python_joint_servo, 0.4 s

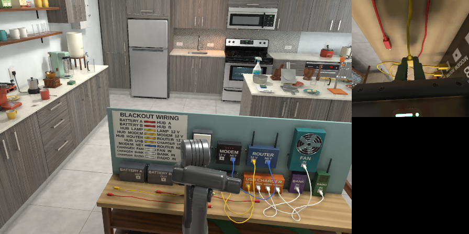R joints -15 22 103 -32 66 118, 467 -60 59, 2 -49 -87, 100 5 0, 12. Torso joints 313. Base. Camera -682 6 983, 91 10 -40, 12 -99 2
arm.servo_j([-0.260, 0.381, 1.798, -0.559, 1.147, 2.060])
arm.gripper.move(0.012)
torso.move(0.313)
base.move(0.000, 0.000, 0.000)

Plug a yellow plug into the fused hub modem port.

arm.servo_j([-0.242, 0.289, 1.911, -0.655, 0.926, 1.740])
arm.gripper.move(0.000)
